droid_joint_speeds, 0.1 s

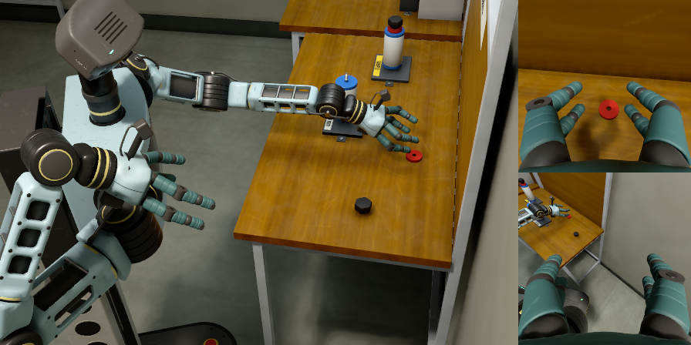R joints 99 136 -9 137 -28 91 -79, 182 -283 447, 77 15 -62, 27 -96 11, 112, tips 19 -66 131, 19 66 131, -19 66 131, -19 -66 131. L joints 45 28 -44 70 -146 30 -76, 736 177 70, 85 -27 -44, -31 -95 0, 59, tips 19 38 131, 19 -38 131, -19 -38 131, -19 38 131. Torso joints 699. Base. Camera 220 -1033 1156, 8 73 -68, 98 -17 -7

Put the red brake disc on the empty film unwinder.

[0.00, 0.00, 0.00, 0.00, 0.00, 0.00, 0.00, 0.00, 0.000, 0.000, 0.000, 0.000, 0.000, 0.000, 0.000, 0.000, 0.000, 0.000, 0.000, 0.000, 0.00, 0.00, 0.00, 0.00, 0.00, 0.00, 0.00, 0.47, 0.000, 0.000, 0.000, 0.000, 0.000, 0.000, 0.000, 0.000, 0.000, 0.000, 0.000, 0.000, 0.000, 0.000, 0.000, 0.00]
